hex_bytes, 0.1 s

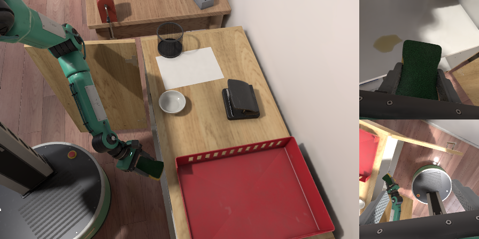R -156 351 -41, 0 100 0, -71 0 -70, 110. L -81 1012 332, 69 70 -20, -28 0 -96, 57. Camera 1663, 4 88 47, 100 -4 0

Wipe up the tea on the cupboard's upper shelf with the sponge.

80080080080080080000082A7F192683A8087D97D7
